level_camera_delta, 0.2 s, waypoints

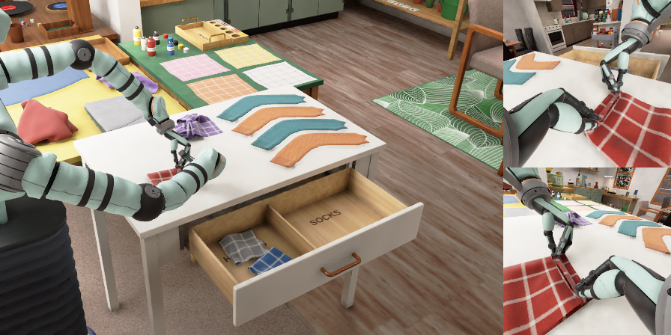R -162 979 1405, -55 82 17, 46 13 88, 0, tips 10 36 105, 20 38 104, 1 42 107. L -220 972 1492, -8 82 -57, -99 -13 -5, 0, tips 14 -36 105, 21 -42 106, 4 -42 106. Base. Camera 1853, 1 55 84, 100 -2 0

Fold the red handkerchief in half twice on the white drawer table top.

R501501500500500500500t504520492i496491496m503491495 L500500501t501481492i494512494m500506497 B500500500
